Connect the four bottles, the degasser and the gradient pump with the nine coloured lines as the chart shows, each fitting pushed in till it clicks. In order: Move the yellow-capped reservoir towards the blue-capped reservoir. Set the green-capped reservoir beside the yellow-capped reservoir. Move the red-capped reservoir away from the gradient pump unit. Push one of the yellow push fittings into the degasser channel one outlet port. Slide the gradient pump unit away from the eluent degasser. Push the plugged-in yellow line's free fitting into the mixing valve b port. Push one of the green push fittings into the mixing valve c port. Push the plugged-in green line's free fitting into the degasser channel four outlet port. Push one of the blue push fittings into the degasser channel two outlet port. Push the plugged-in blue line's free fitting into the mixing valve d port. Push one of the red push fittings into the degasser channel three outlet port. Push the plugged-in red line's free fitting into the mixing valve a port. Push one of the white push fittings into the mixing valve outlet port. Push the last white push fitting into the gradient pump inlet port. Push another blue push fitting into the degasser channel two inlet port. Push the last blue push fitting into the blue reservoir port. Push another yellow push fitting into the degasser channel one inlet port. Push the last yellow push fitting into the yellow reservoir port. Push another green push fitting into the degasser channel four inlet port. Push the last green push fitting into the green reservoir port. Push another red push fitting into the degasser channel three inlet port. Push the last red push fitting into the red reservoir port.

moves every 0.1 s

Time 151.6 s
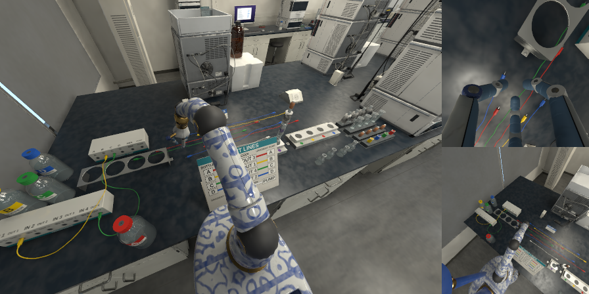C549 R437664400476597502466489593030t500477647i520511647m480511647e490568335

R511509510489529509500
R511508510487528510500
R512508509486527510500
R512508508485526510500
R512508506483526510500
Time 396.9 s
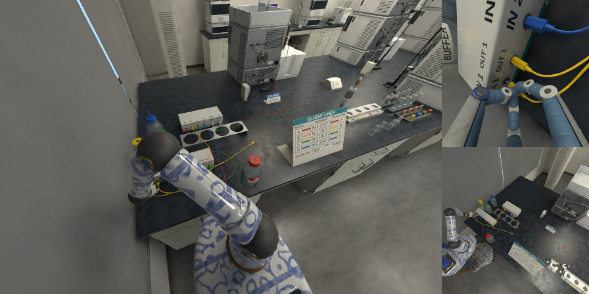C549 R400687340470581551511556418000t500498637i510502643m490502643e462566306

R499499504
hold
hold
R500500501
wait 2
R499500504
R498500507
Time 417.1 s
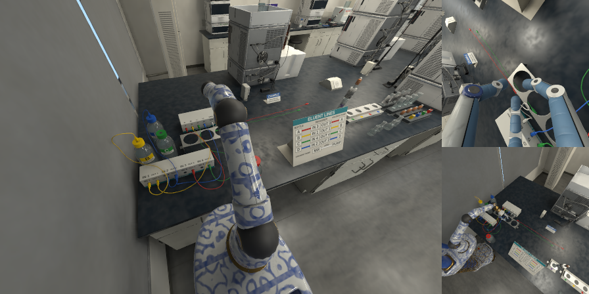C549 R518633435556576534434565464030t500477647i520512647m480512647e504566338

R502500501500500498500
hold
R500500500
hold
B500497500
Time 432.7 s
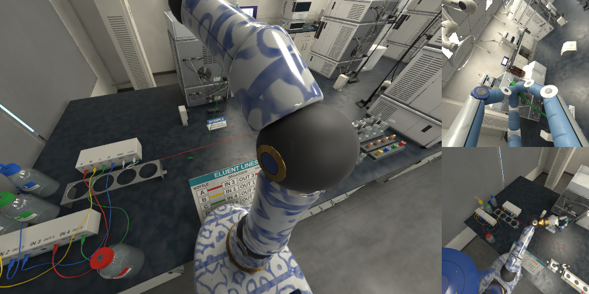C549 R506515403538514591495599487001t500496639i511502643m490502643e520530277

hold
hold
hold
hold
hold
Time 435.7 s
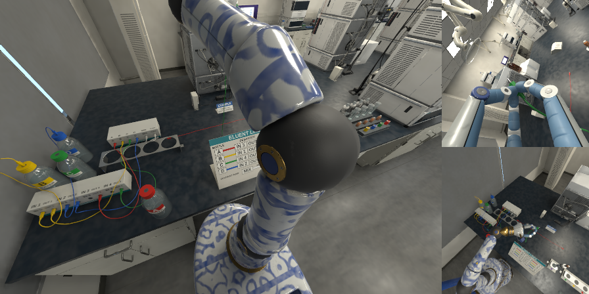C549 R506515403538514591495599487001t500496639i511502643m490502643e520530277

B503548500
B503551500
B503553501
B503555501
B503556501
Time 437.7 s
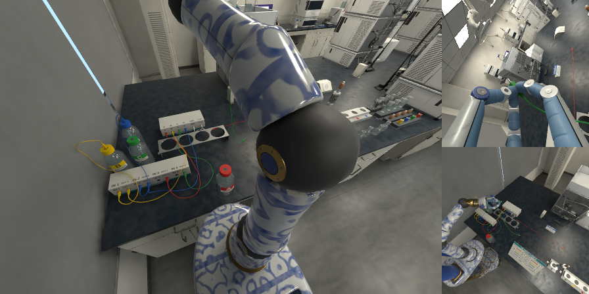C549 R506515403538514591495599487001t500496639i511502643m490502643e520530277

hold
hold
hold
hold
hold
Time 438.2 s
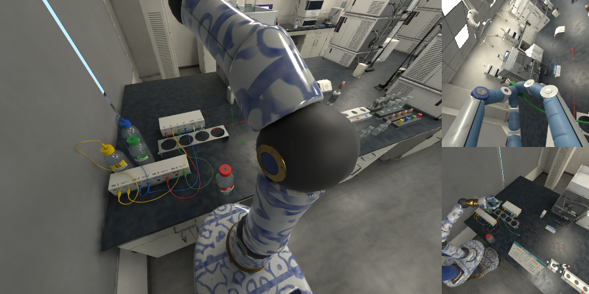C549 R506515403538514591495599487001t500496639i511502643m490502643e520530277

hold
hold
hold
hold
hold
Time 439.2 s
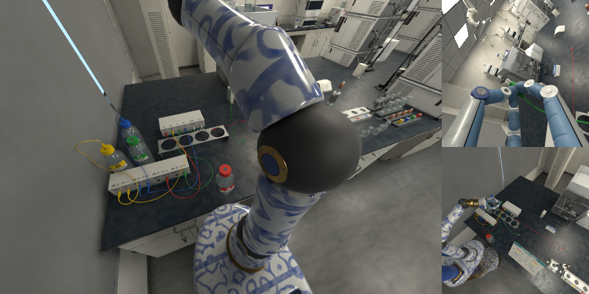C549 R505517402537515592495599486001t500496639i511502643m490502643e520530277

R489526494496497502500
R485537493494496502500
R480546491492495503500
R477553489491494503500
R475557487490493503500
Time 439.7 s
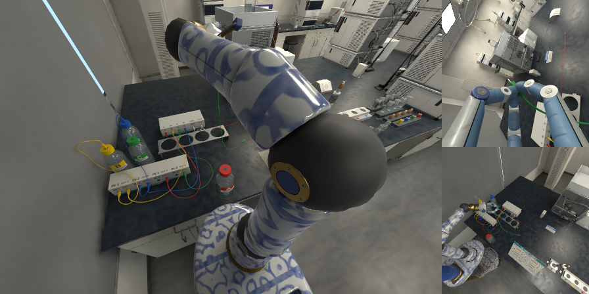C549 R495540397528527592493596474001t500496639i511502643m490502643e522530272

R475559487490492503500
R475558487490492503500
R475555486490492503500
R476551484490492502500
R476549480491492502500
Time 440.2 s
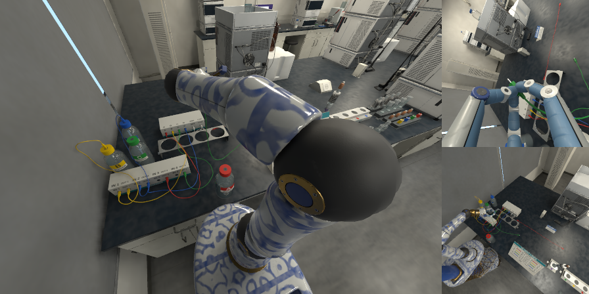C549 R483567390515542590493591459001t500496639i511502643m490502643e523530270

R476549476491492501500
R477550472491492501500
R476550468491491501500
R476550466491491501500
R476550465491491500500
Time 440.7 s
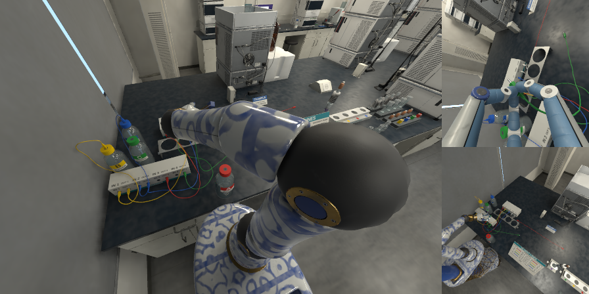C549 R469597373500556583500583444001t500496639i511502643m490502643e524530269

R476550465491491500500
R477548467492491500500
R476546469493491500500
R475544470493490499500
R473543470493490499500
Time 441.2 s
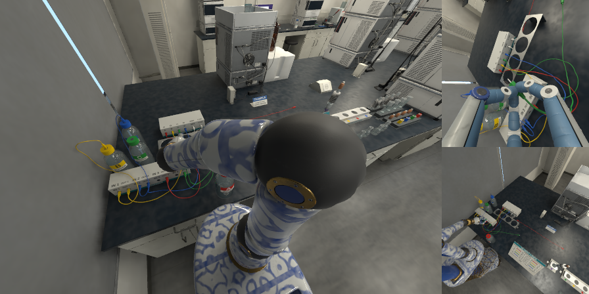C549 R456622355488565575511576436001t500496639i511502643m490502643e519530273

R472542470493489499500
R471541470493489499500
R474539473494490499500
R476539475495490499500
R482538481496492500500
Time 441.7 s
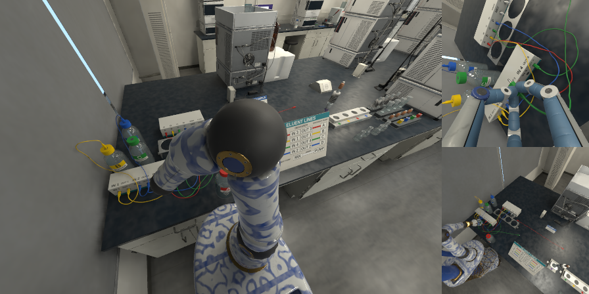C549 R442643340477573565525569432001t500496639i511502643m490502643e505533283

R487536488498495500500
R493536499499497500500
R496537508
R497537516
R497535520
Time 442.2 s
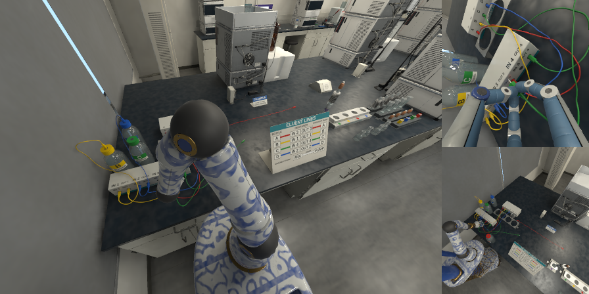C549 R439663343475574563528567432000t500496639i511502643m490502643e489541296

R498527518
R499518514
R500509508
hold
hold
R500499500
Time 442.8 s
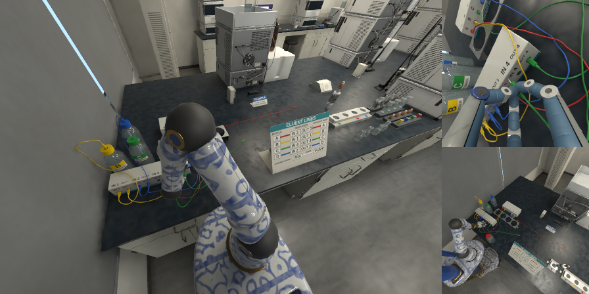C549 R438670348475574563528568432001t500496639i511502643m490502643e483548305

hold
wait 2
R499503503500501501500
R498508505
R498513507500501500500
R498516506
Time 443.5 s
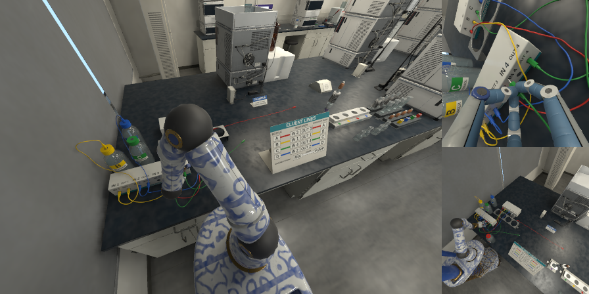C549 R437673349475574563526568431001t500496639i511502643m490502643e481550307

R498518505
R499519503
R500518501e488515508
R500517500
R500514499
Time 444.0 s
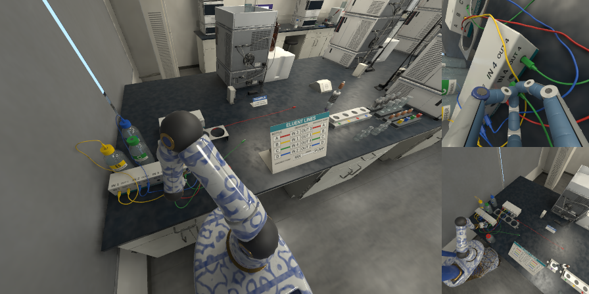C549 R437683351476574563526568431001t500496639i511502643m490502643e475558313

R500511500
R500508500
R500506500
hold
hold
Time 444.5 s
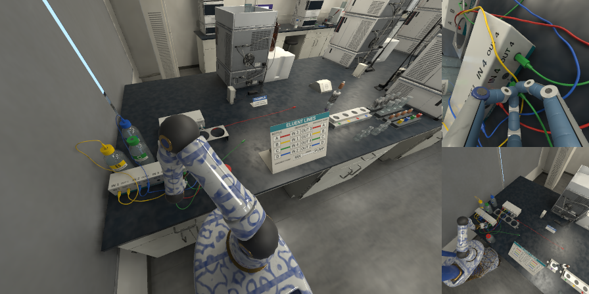C549 R437687351476574563526568431001t500496639i511502643m490502643e473562315

hold
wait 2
R501498502
R501497504
R500499504t500515491i469486474m531486474
R499501503
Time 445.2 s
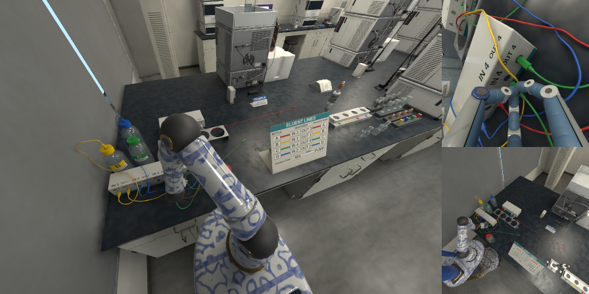C549 R437686352476573563526568431000t500497639i511502643m490503643e473561315

R498502503
R498502503t500516489i468485472m531485472
R498501503
R499499503
R500499503
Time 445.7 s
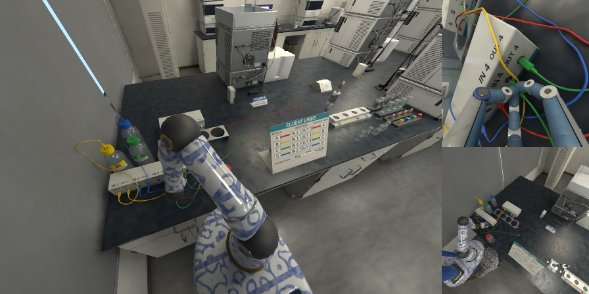C549 R436687353476573563526568431000t500497639i510503644m490503644e473562316

hold
hold
R499500504
R498500506
R497499508
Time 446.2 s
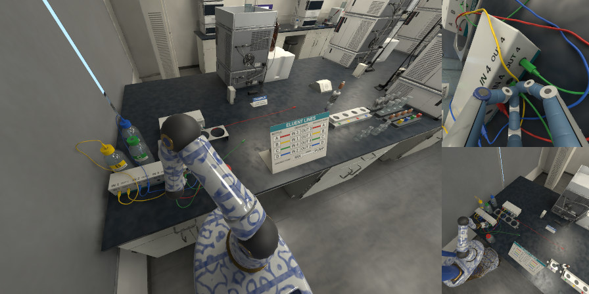C549 R436687355476574563527568431000t500498639i511503644m490503644e473562316

R497499508
R497500508
R498500508
R498500506
hold
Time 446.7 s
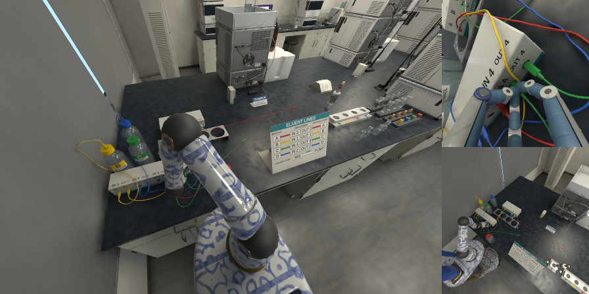C549 R435687357476574563527567431000t500499639i510503644m490504644e474562317

hold
R500500502500500500500t500512492i470485475m530485476
R500500500t500502499i481492488m518492489
R500500500t500490506i498501500m502501500
R501498499t500484507i505506502m494506502
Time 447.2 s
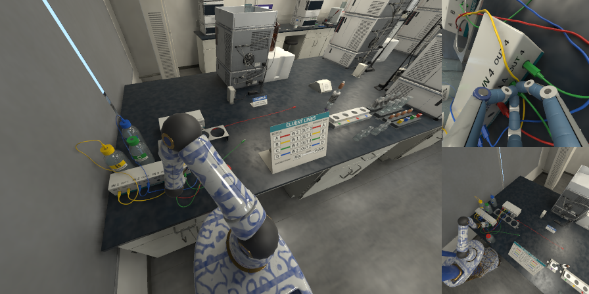C549 R435687356476574563527567431002t500494642i511503644m490504644e474562317

R503492494t500481506i511510503m489509503
R506483487i512511503m488510503
R510470481500502500500i508505501m492506501
R515461481500505500500i502501500m498501500
R518460489499512499500
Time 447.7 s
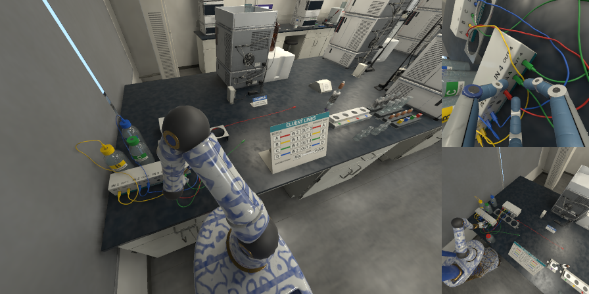C549 R440673349479574564523567430032t500477647i521513647m479513647e480551308

R521462499498518499500i499499500
R525466511497523499500i499499500m501499500
R530470520497525499500
R535476530496525500500
R540482538497525500500
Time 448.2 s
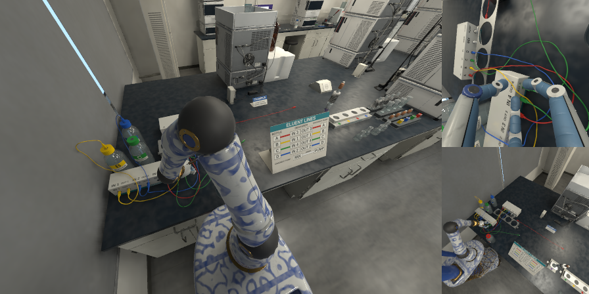C549 R456657359505577563492563423030t500477647i520512647m480512647e492540298

R543488544497524500500
R543492546498522500500
R544498546498520500500
R545502546498518500500
R545507546499517500500
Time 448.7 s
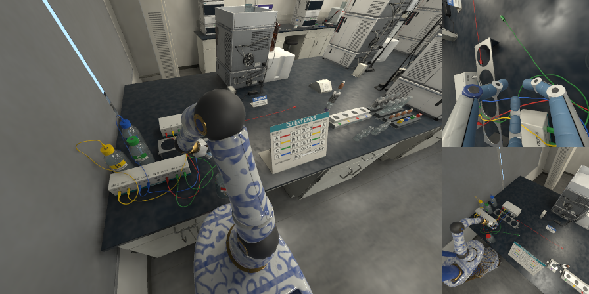C549 R480656382527580553464560429030t500477647i520512647m480512647e497542307

R545510546499517500500
R545514545499516501500
R545517544499515501500
R544520543500513501500
R544523543500512501500
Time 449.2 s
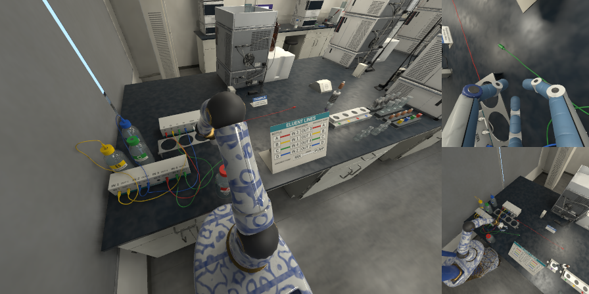C549 R504665406539582542444558440030t500477647i520512647m480512647e500553325

R545526542500510501500
R543528540500507501500
R538528535501504500500
R532526530501502500500
R523523522
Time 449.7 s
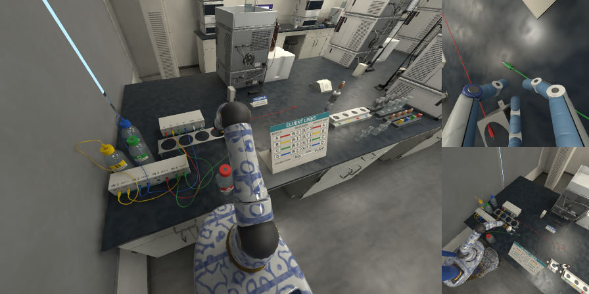C549 R524679424543582537438557446030t500477647i520512647m480512647e508570342

R516520516
R510515509
R505511505
R502505502
hold
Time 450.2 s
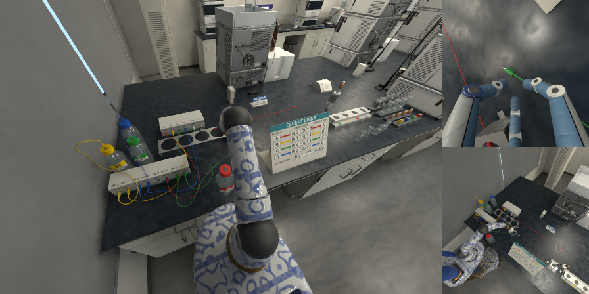C549 R528685428543582538438557446030t500477647i520512647m480512647e510577346

hold
hold
hold
R507501506
R514502512500499500500
R521507517500495500500
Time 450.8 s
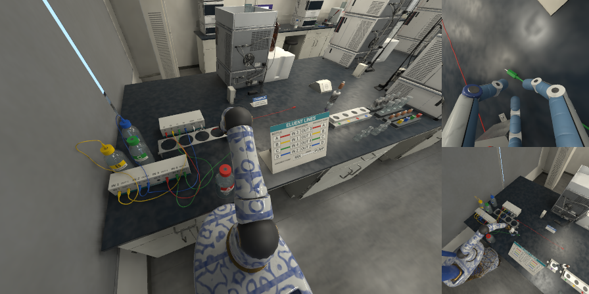C549 R531685430543582538439557445030t500477647i520512647m480512647e512578347

R522511518501492500500
R517515514501492500500
R509517509501493500500
R503515504
R501512501
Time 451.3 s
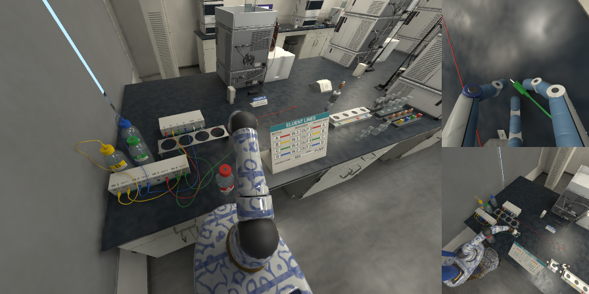C549 R537693436538582543445557439030t500477647i520512647m480512647e517585351

R500508500
R500505500
R500504500
Rm500502501
Rt500503500i498501501m502501501
R500504500t500504499i496500499m503500499
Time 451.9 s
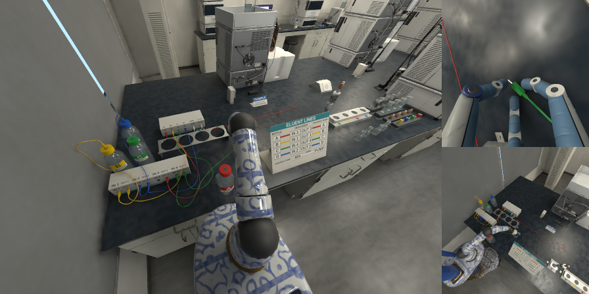C549 R537695437538582543445558439027t500478647i519509646m481509646e517586351

Rt500512495i486494494m514494494
Rt500519491i477489487m523489487
Rt500518491i478489487m522489487
Rt500508496i486494492m514494492
R500501500t500498501i494500498m505500498
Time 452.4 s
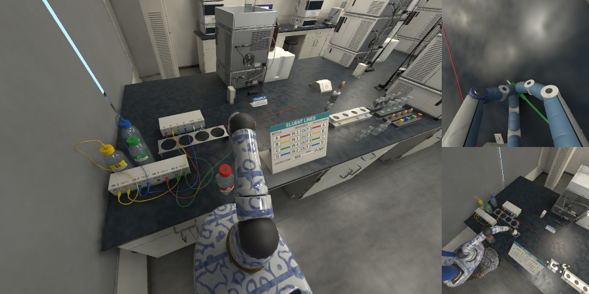C549 R537695437538582543445558439003t500492641i510503642m490503642e517587352

Rt500503499i488497494m511497494
Rt500504499i487496493m513496493
Rt500503500i489497495m510497496
R500502500t500501500i491498496m509498496
R500503500m508498496
